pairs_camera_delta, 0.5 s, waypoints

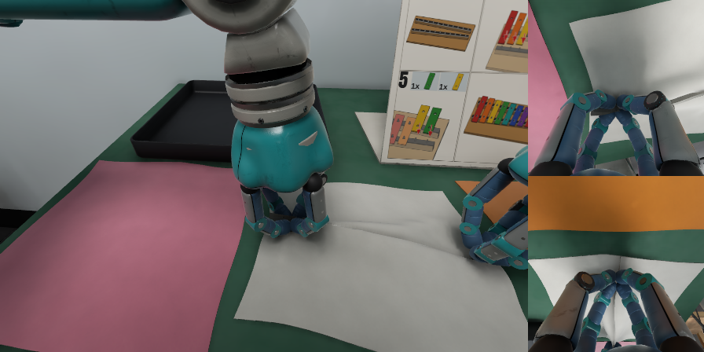R 221 69 227, -16 74 65, -78 31 -54, 4, tips 0 -9 124, 8 0 124, 0 9 124, -8 0 124. L 30 48 249, 18 77 61, 79 -48 38, 6, tips 0 10 120, 10 0 120, 0 -9 120, -7 0 119. Base. Head 4 40. Camera 226, 0 -77 -64

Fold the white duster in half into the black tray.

R: position x=-3 y=-2 z=-1 grip=+8 thumb thumb_x=+0 thumb_y=-6 thumb_z=-1 index index_x=+6 index_y=+0 index_z=-1 middle middle_x=+0 middle_y=+6 middle_z=-1 ring ring_x=-6 ring_y=+0 ring_z=+0 | L: position x=+0 y=-5 z=-5 grip=-6 thumb thumb_x=+0 thumb_y=-12 thumb_z=-8 index index_x=-20 index_y=+0 index_z=-14 middle middle_x=+0 middle_y=+21 middle_z=-14 ring ring_x=+18 ring_y=+0 ring_z=-13 | head pan=+0.0 tilt=+0.1
